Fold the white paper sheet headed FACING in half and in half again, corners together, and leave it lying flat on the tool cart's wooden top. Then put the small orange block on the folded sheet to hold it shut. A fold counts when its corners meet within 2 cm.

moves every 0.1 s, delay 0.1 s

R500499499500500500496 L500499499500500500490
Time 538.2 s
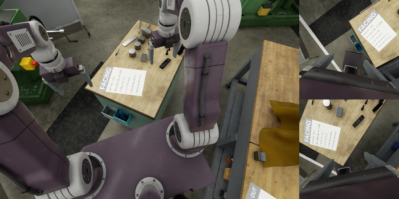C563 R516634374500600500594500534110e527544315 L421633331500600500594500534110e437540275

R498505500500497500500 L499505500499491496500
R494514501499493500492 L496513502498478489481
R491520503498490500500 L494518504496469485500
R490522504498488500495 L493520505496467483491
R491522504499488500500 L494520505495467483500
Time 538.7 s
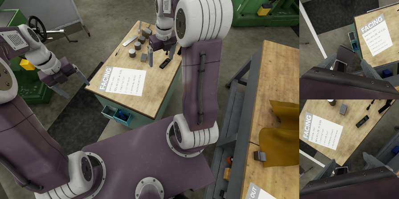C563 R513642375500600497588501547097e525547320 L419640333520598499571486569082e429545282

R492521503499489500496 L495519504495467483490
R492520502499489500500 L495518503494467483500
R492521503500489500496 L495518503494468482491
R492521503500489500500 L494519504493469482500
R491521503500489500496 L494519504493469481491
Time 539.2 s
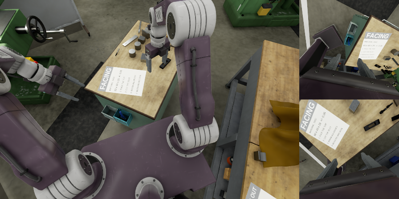C563 R508654377501600496577502564089e521553327 L416651335550586509513483598063e414556288

R491521504500489501500 L495518504492469480500
R492521503500489501500 L495518504492470480491
R492521503500489501500 L495518504492471480500
R492521503500489501500 L495518504491471479495
R492521504500489501500 L495519504491472478500
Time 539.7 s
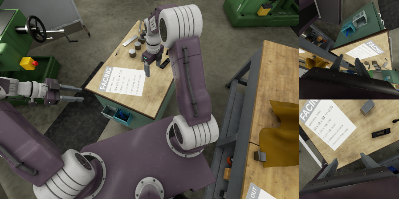C563 R504664379501600495563503577085e518559332 L413660338568568528460502592040e402567288

R492522503500489500497 L495519504491472477500
R492522504501490500500 L495518504491473477500
R492521504501490501500 L495518503490473477500
R492521503501489501500 L496518504490474476500
R492521503501489501500 L496519504490474475500
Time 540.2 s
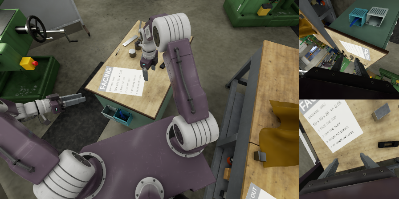C563 R499678382502600495544503590082e514569338 L410671341571542557430546554040e387587285

R492521504502489501500 L495520504491475475500
R492522504502489501500 L494520504491475474500
R492522504502489501500 L494520505490475474500
R492521503501489501500 L495521505490476474500
R493521504502490501500 L494522505491476474500
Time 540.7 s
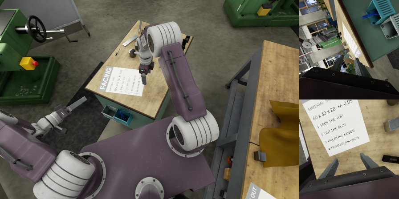C563 R494690384501600498525502597082e510579342 L406683344554523581448584511040e382605281

R493521503502490501500 L494523506491476473500
R494516502502492501500 L494525506491476473500
L493527506491477473500
L495520504493483480500
L498508501497492491500
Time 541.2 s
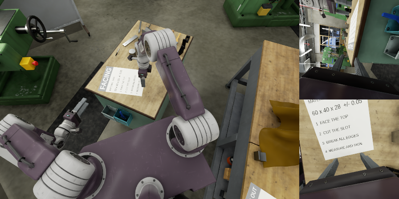C563 R491697385500600500514500599082e508584343 L403696347527517595494599484040e385621282

L501501500
L501499500
hold
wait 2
R502499499 L502497499
hold
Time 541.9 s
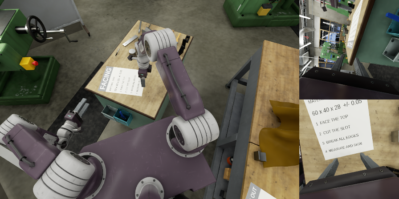C563 R491697385500600500514500599082e508584343 L402696347526517595496599484040e385621282

hold
hold
R501511500
R501521500
R501520500
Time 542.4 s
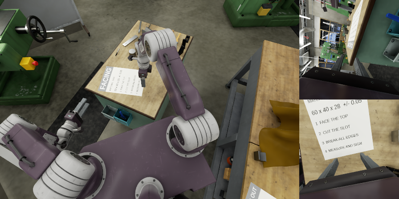C563 R492700386500600500514500599082e508587344 L403696347526517595496599484040e385621282

R501513500
R501506499
R500502497
R496502488500503500500
R491502478500506500500
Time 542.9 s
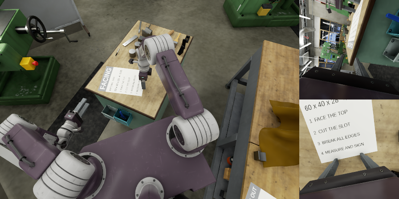C563 R491704385500600500515500599082e507589344 L402696347526517595496599484040e385621282

R489502472500508500500
R488502470500508500500 L501500500
R489502471500508500500 L503502505
R489502472500508500500 L506505510
R489502472500508500500 L507507512
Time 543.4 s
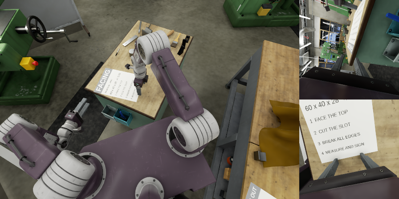C563 R485704372500600500529500596082e501583340 L403697349526517595496599484040e386622285

R489502471500508500500 L507507512
R489502471500508500500 L506507512
R490502473500507500500 L506507510
R494502482 L504504506
hold
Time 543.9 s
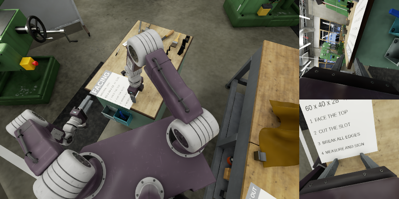C563 R479704358499600500541500591082e495579334 L406701355526517595496599484040e391626289

L501499500
R501502499500501499500
hold
R501502499500500500500
hold
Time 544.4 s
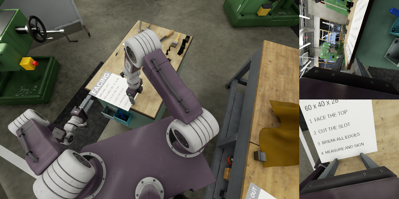C563 R478704357500600500542500591082e495579334 L406701355526517595496599484040e390626289

hold
L503498511500499500500
L506497521
L507497523
L506495518
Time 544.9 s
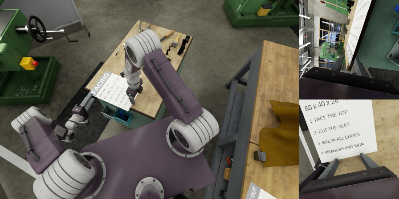C563 R479704357500600500542500591082e495579334 L407701360525517595496599484040e393626293

L503491511
L501487504500500501500
L501485500501500504500
L502485502503500508497
L506489514506500512500
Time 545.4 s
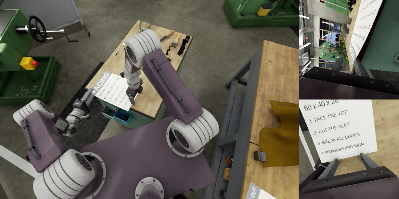C563 R478704357500600500542500591082e495579334 L409695365524517595492598485040e396619297

L509492525508500515500
L510496528508500515500
L509499525507500514500
L506500517504499510500
L503499508502499505463
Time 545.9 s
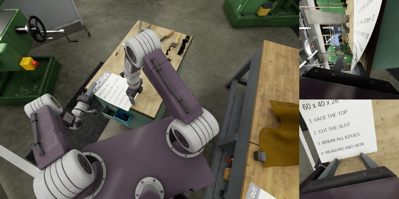C563 R478704357500600500542500591082e495579334 L412693376522511597469595496037e403622303

hold
hold
hold
hold
hold
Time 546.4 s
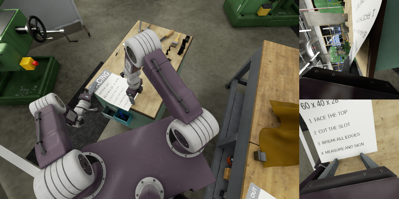C563 R478704357500600500542500591082e495579334 L413693379520510597465594498002e405623304

L501497499501501502500
L504488497508502510500
L507477495516502518500
L511472493519503521500
L514472492520504523500
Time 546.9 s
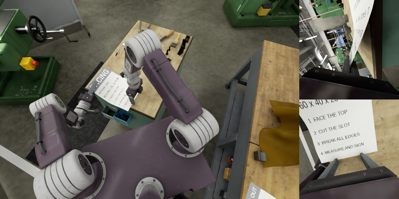C563 R478704357500600500542500591082e495579334 L416685377523497597446583515002e405623304

L515474490519505524500
L517476489517504524500
L519478489514503524500
L521480490513501524500
L523484490513501524500
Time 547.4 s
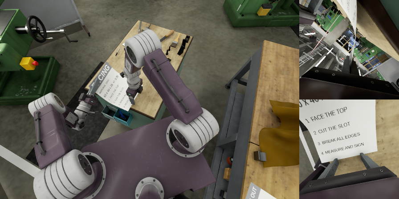C563 R478704357500600500542500591082e495579334 L425673371533483593418544537002e405621305

L523486489512501524500
L524489489512501525500
L525491489512500525500
L525494489512500525500
L525496488512501525500
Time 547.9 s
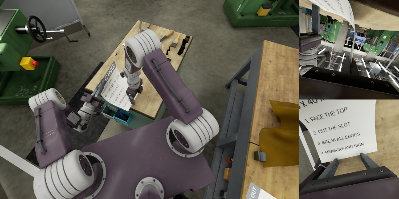C563 R478704357500600500542500591082e495579334 L437668366541480589409494541002e408618307

L524499488511501525500
L524502489511501525500
L524506490512501525500
L522510490512500524500
L520513490511500524500
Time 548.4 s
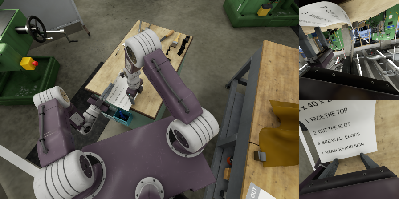C563 R478704357500600500542500591082e495579334 L449670360550483585423447535002e411619309

L519514491511500525500
L518516492511500525500
L517519492511501525500
L518522492511501526500
L520525491510501526500
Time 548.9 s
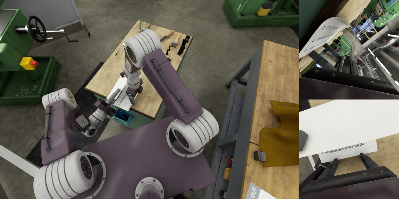C563 R478704357500600500542500591082e495579334 L459680356557490582457412520002e415624310

L519527491509501525500
L517528492508501524500
L513527493507500520500
L509524496505500516500
L506521497503500512500
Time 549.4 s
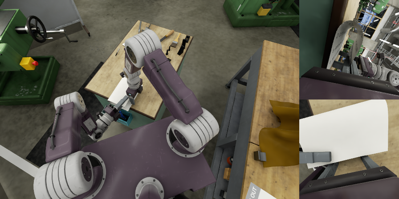C563 R478704357500600500542500591082e495579334 L467694352559502580494400506002e421631310

R502500499 L504518498502500510500
R502490499 L503511498
R501478500500500500528 L502504499500500502500
R500467499 L503500498
R500465499 L504500497
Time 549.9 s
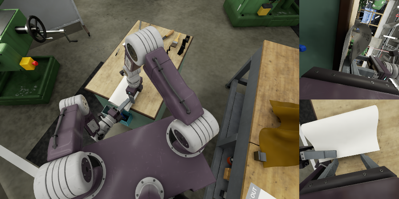C563 R479696357500600500542500591105e497572331 L468700351559505581503400505002e423634309

R501477498 L504501497499500501500
R501491499 L504501497
L503501499
R500500500
hold
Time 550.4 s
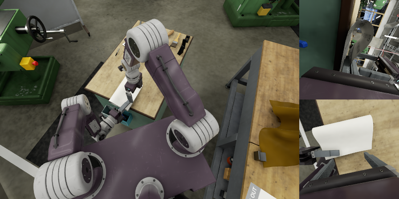C563 R479690357500600500542500591110e498568329 L470700351559507580504400506002e425634310

hold
hold
hold
L500499499
L500500499
L500500499
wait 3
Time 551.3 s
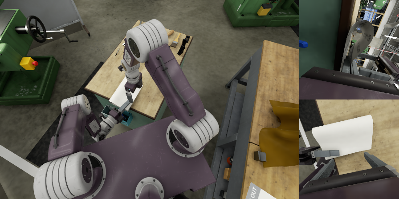C563 R479690357500600500542500591110e498568329 L469700350559507580504400506002e424634310

R482494509
R463488518
R455486521
R455488521
R459496519
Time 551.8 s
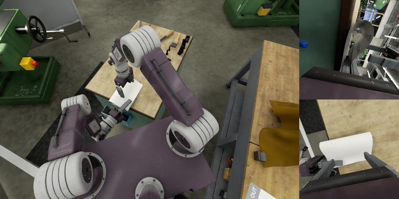C563 R464686364500600500542500591110e494572329 L470700350559507580504400506002e425634310

R465506517
R479518511
R492527504
R499532501
R500531500
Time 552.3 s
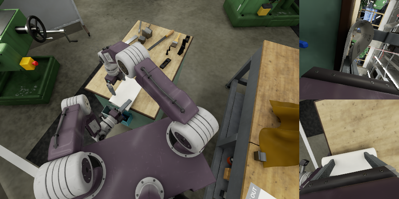C563 R451694370500600499542500591110e487589331 L470700350559507580504400506002e425634310

R500523500
R500514500
R501509500
R501506499 L500499499500500501512
R501504499 L501496499
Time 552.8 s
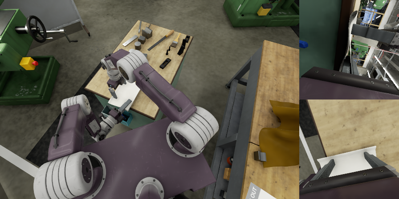C563 R451704371500600500542500591110e486598332 L469700351559506580504400505007e424634310

L501496499
L501498500
L498497498
L490497486
L481497474
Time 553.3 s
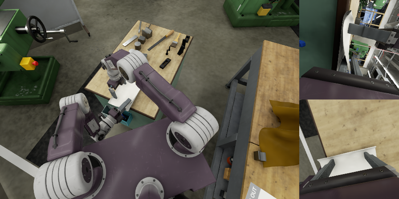C563 R451704371499600500542500591110e485598333 L467698348559507580505400506014e421632310

L477498468
R501503499500498499500 L476498467
R499503498500489499500 L477498467
R497503495500479500500 L478497469499500498508
R496503493500474500500 L481498479492496488500
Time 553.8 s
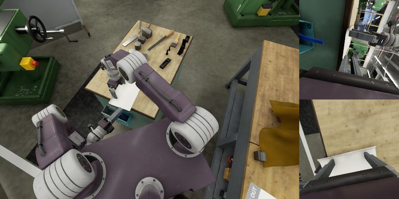C563 R450704370499600500527500596110e485598332 L455697331558507581503400506014e397634293

R495503492500474499500 L485498490484493478515
R495503492500474499500 L487499495480491473500
R495503491500473500500 L487499496481490472507
R495503490500473500500 L486499496482489471500
R494503489500473499500 L486498497483489471508
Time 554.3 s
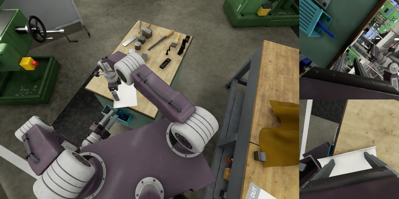C563 R447704367499600500484500599110e483598331 L448697328549509587460414531036e391634285

R494503488501473499500 L486498497483490471500
R494503488500473500500 L486499497484490470508
R493503488500473500500 L485499497485489470500
R493503488500474500500 L485499498486489469509
R493503487500474500500 L484499499487490469500
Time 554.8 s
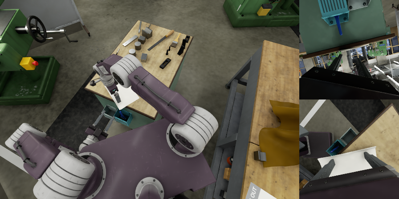C563 R442704362500600500440500580110e481598328 L439697326537512592416461539061e387633278

R493503487500473500500 L484499501487491469509
R492503487500473500500 L483499503487491468500
R493503488500475500500 L482499505488491467500
R496501491500484500500 L482499506489492467500
R499498496 L482499508489493467500
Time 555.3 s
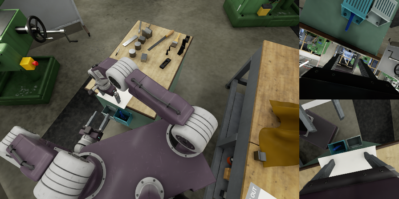C563 R438704356500600500410500544110e478597324 L429696328529514595408531523070e383630275

R501488499 L481499510489493467500
R503477499500502500494 L482499511490494467500
R511478498500514500500 L483499512490494467500
R520486498500528500496 L485499514490494466500
R525490498500534500500 L489498517490496466500
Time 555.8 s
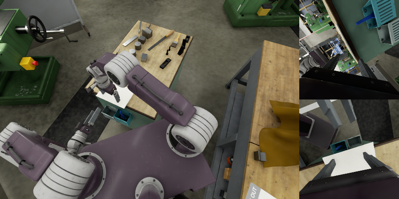C563 R442696355500600500421500561099e480587324 L419696335528515595443582504070e384625278

R526491498500535500494 L493498520490498466500
R526493498500534500500 L496498522489498466500
R526495498499534500493 L498498521490499469500
R525497497499535500500 L500498513494499481500
R525500497500535500493 L501499504498499493500
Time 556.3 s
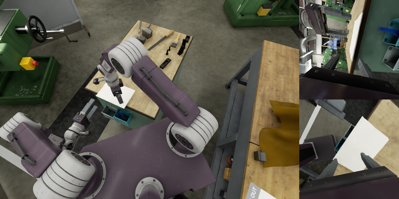C563 R455693354500600500474500597086e486577325 L416696345534514593494599488070e387623285

R525503497500534500500 L501499499
R525505498500534500493
R525506498500535499500
R524506498500532499500
R515504499500520500500
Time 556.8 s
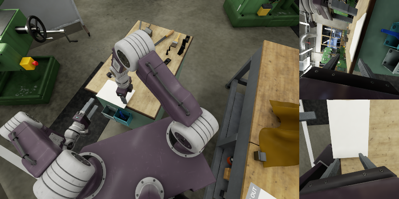C563 R468696353500600500536500593072e491574327 L416696345534513593495599487070e387623285

R506501499
hold
hold
R502511500500500500500 L505503508500501500500
R503522501500501500500 L510506517
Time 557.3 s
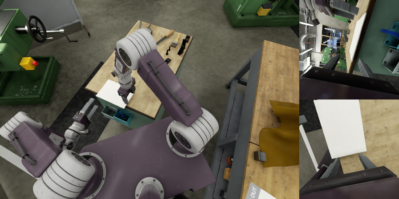C563 R469698353500600500542500591072e491575329 L417696346534513593495599487070e388624287

R502520501 L512504523500501500500
R501512501 L511499524
R501505499 L509496522
L508495517
L505491510
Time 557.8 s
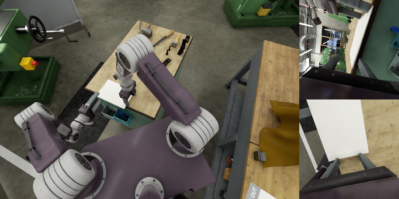C563 R469704354500600500543500590072e489580330 L421697358535513593495599487070e396624296

L502487503500500501495
L500486500502500506500
L502488502506500512489
L507494514509500519500
L512500526512500524491
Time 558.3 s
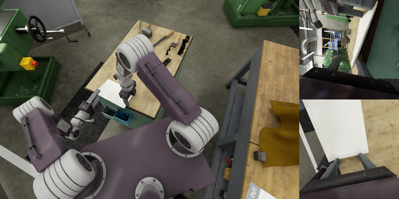C563 R469704354500600500543500590072e490580330 L423691362533512594479598495055e399619300

L514504529512500525500
L513505526511500523500
L508502517508500515500
L504499507504499507460
L501498502501499503460
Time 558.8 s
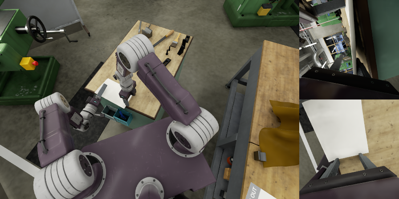C563 R469704353500600500543500590072e489580330 L428693373530507595449585510031e408624306

L501498500500500501484
L501499500
L501499499501500501500
L504493497508501509500
L508487494515502517500
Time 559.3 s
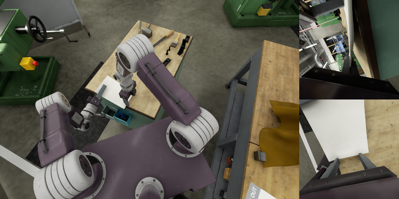C563 R469704353500600500543500590072e490580330 L428691372530504595443581514002e409625306

L511485492518503520500
L512486492518504521500
L513488491517504522500
L513489491516502523500
L514490491515501523500
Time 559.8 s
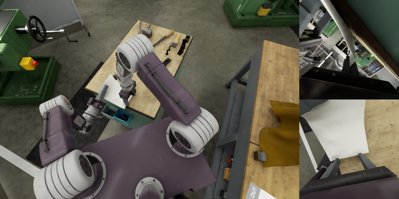C563 R469704353500600500543500590072e490580330 L434685368537488592419544538002e410629305

L515492491514501523500
L516493491512500524500
L517494492512500524500
L517495492512501524500
L516497492512501524500
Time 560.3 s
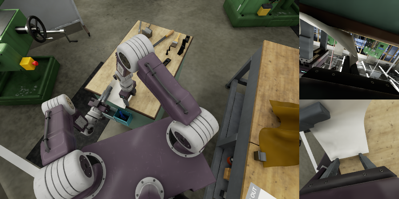C563 R469704353500600500543500590072e489580330 L442681364543485589410496543002e411628307

L516499492511500524500
L516501492511500524500
L516502492512500524500
L515504492512500524500
L515506492511500524500
